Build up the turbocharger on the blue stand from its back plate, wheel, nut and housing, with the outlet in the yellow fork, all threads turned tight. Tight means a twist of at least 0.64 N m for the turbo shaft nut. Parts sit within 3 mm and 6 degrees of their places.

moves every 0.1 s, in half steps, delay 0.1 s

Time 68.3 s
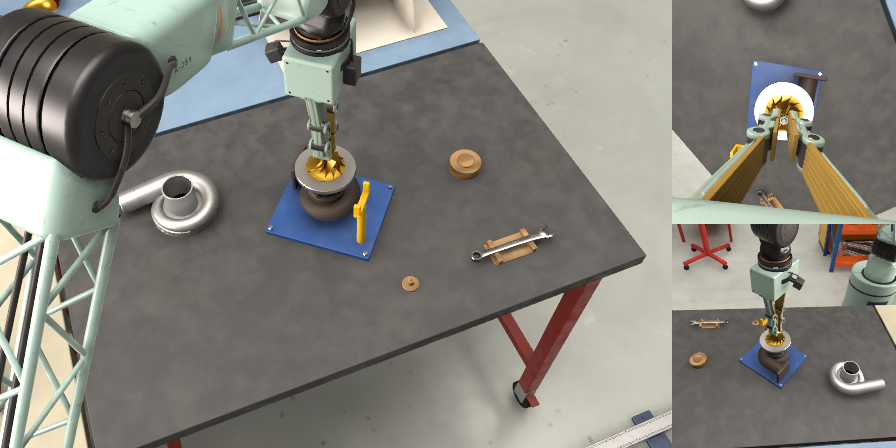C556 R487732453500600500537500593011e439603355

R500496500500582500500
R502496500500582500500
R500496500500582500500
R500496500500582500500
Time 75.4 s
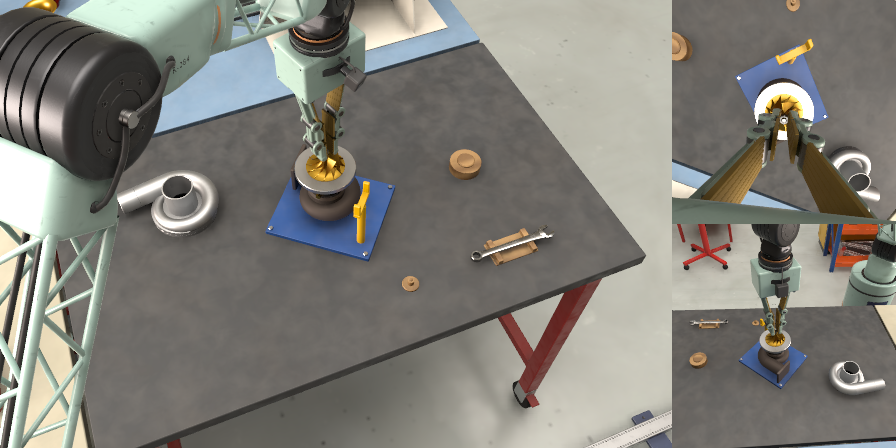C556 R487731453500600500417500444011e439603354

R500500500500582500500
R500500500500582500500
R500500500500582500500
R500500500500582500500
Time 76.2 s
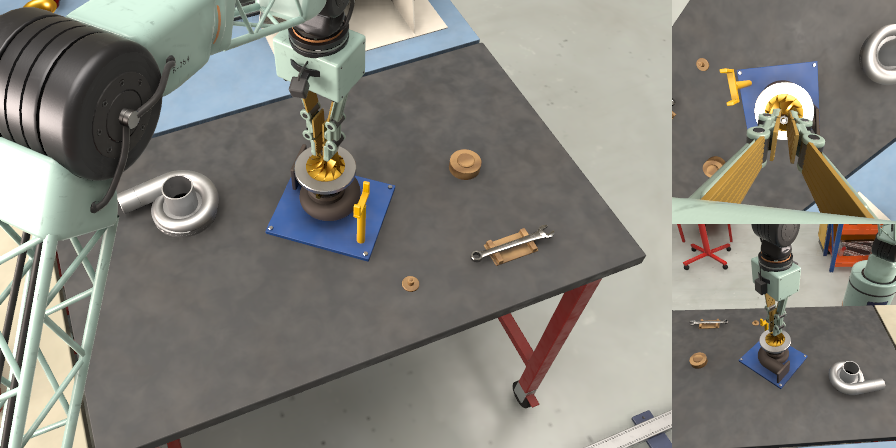C556 R487731453500600500420500560011e439603354

R500500500500582500500
R500500500500582500500
R500500500500582500500
R500500500500582500500
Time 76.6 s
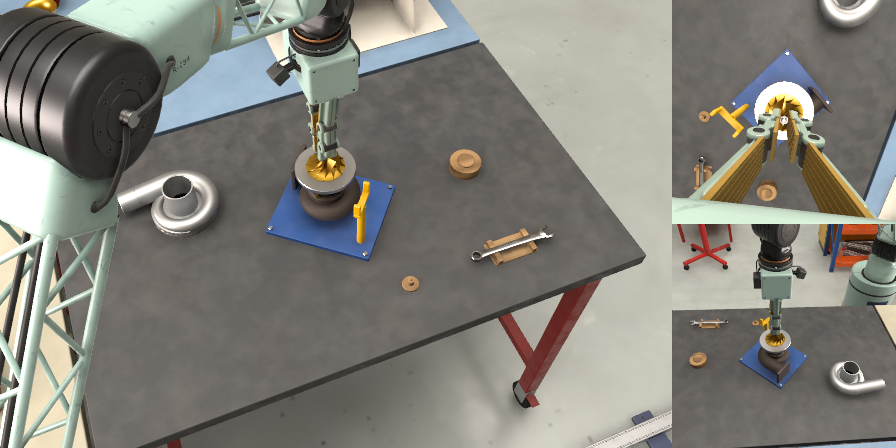C556 R487731453500600500469500595011e439603355

R500500500500582500500
R500500500500582500500
R500500500500582500500
R500500500500582500500
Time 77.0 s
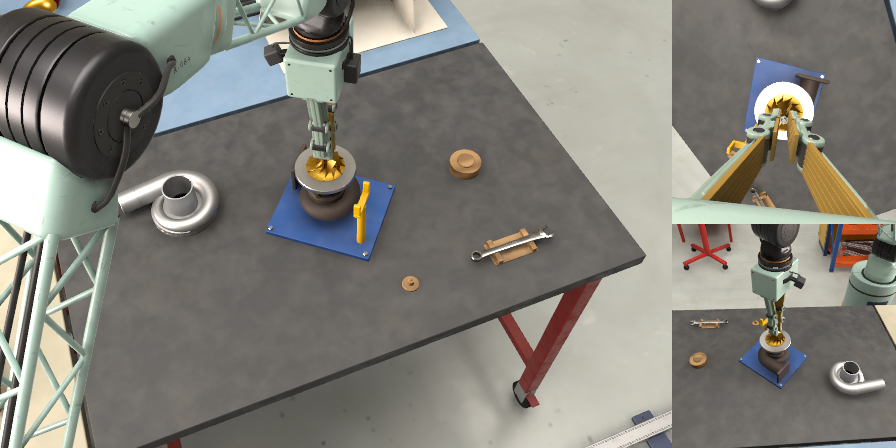C556 R487731453500600500530500595011e439603355

R500500500500582500500
R500500500500582500500
R500500500500582500500
R500500500500574500500
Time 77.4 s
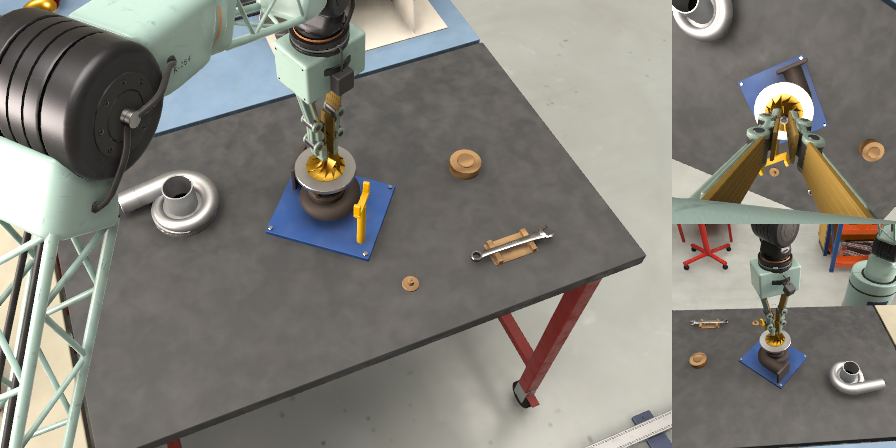C556 R487731453500600500580500560011e439603355

R500500500500554500500
R500500500500536500500
R500500500500530500500
R500500500500530500500
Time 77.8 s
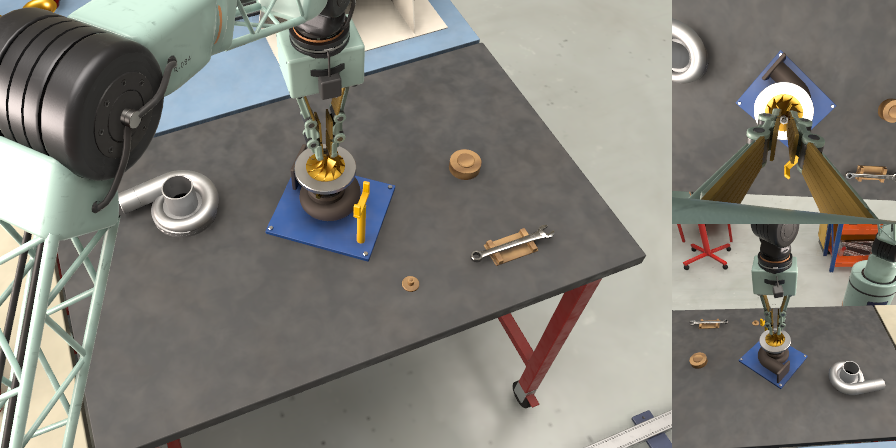C556 R487731453500600500597500526011e439603355

R500500500500532500500
R500500500500532500500
R500500500500532500500
R500500500500532500500
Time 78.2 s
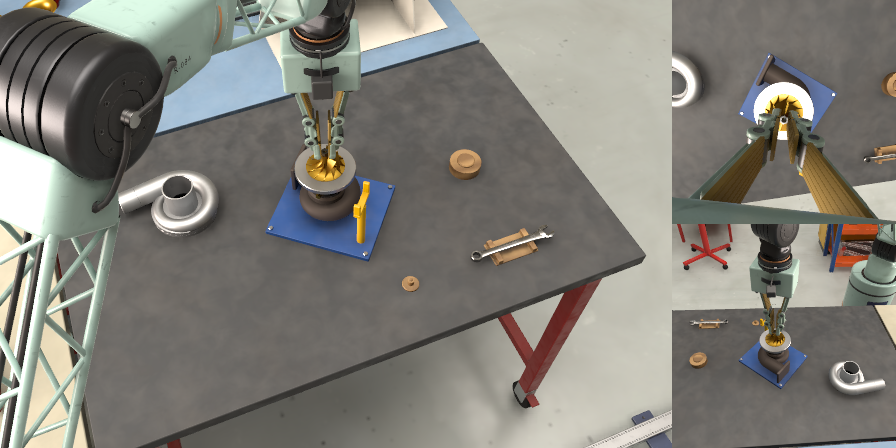C556 R487732453500600500600500502011e439603355

R500500500500530500500
R500500500500526500500
R500500500500496500500
hold
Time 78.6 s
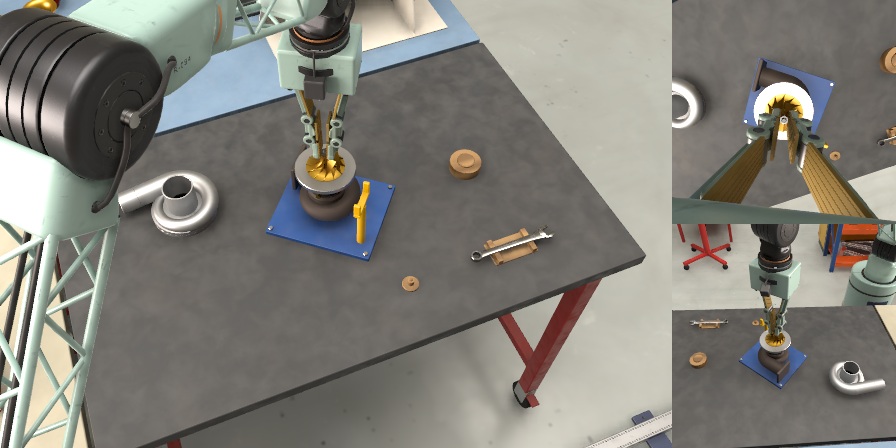C556 R487732453500600500599500485011e439603355

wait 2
R500500500500498500500
R500500500500498500510
R500500500500498500509
hold
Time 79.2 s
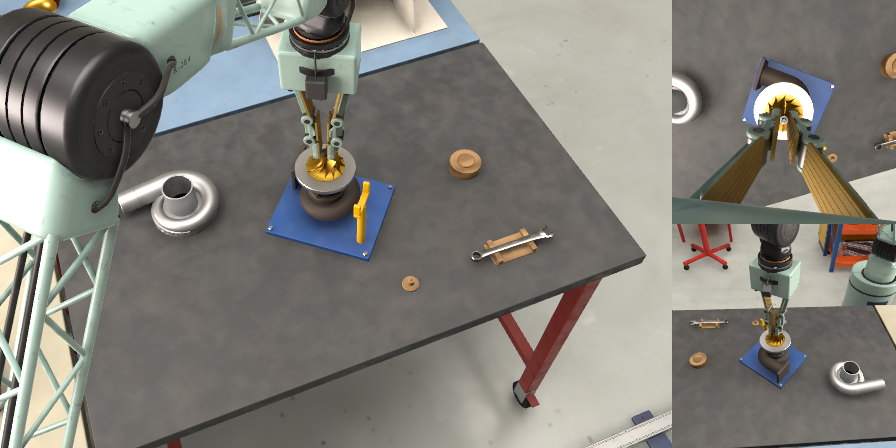C556 R487732453500600500599500489011e439603355

R500500500500500500500
hold
hold
hold
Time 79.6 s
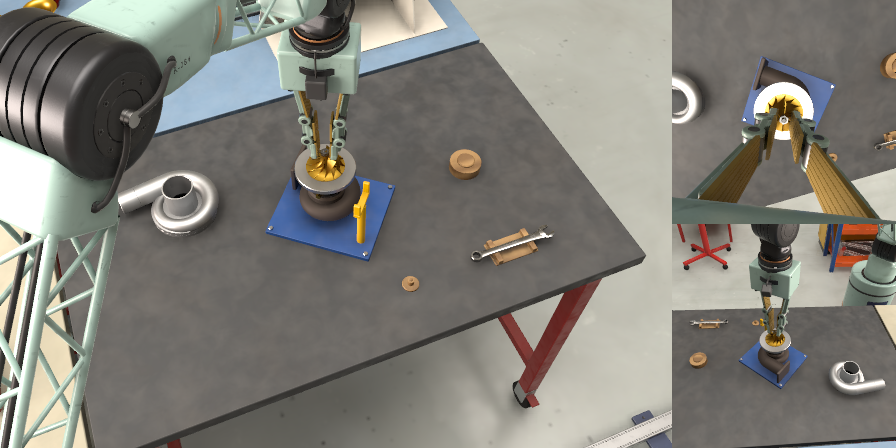C556 R487732453500600500599500489021e439603355

hold
R508474498502502500500
R515450495504504499503
R524456488509508504500
R530488489517510511504
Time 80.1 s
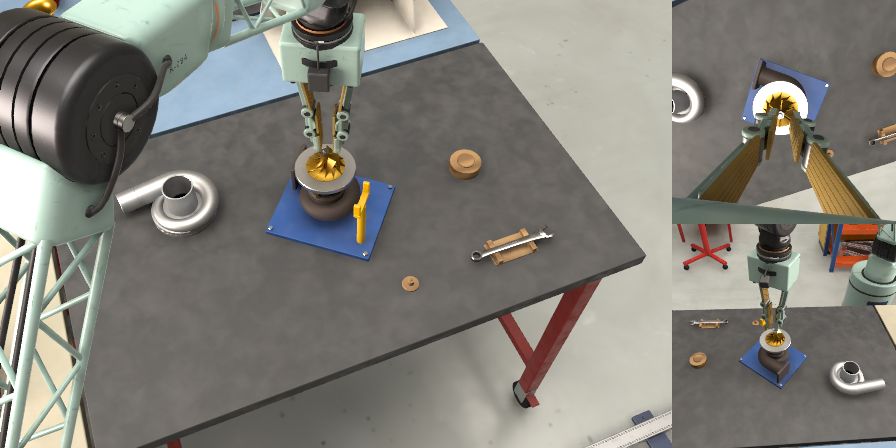C556 R489725452500600502599500487021e439601352

R546510484523514513500
R558514477529518510503
R570514472530522508500
R575512471530524506500
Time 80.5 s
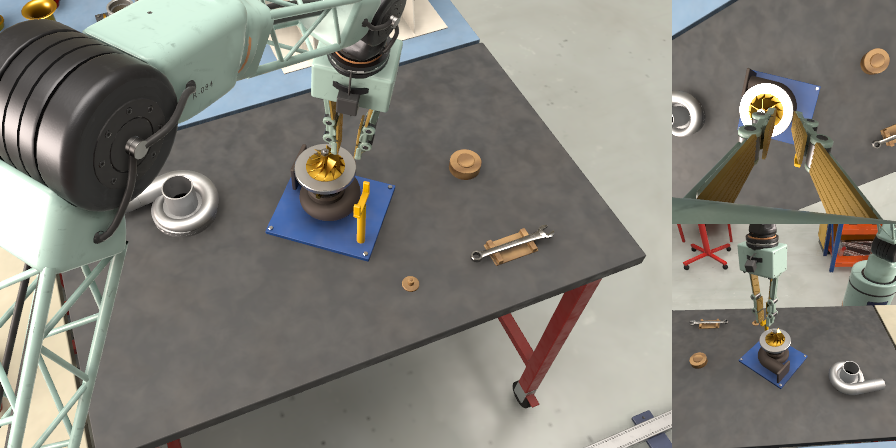C556 R500727448494598519597511477028e444598343

R572508472529526502500
R564506475529528500504
R560500476528528496500
R566502475525530492500
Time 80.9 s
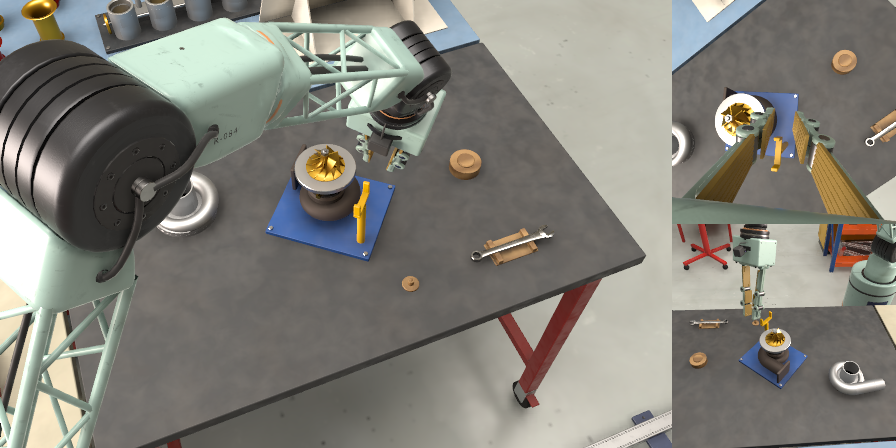C556 R514728443497592540590519462032e450594332

R568502473523530491500
R569502470520532489505
R572508472517532486500
R570514472513534485500
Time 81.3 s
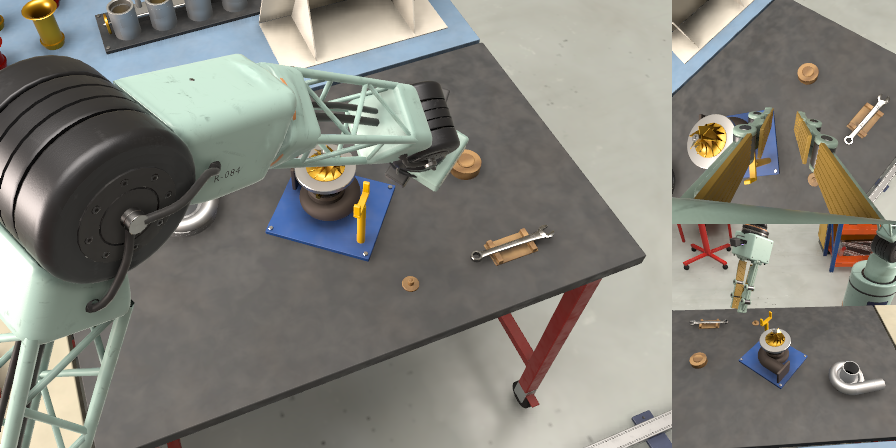C556 R529729438512584553581522447037e451590324

R569524470509536484500
R567532471504536481505
R564544473500536482500
R556552477498536482504
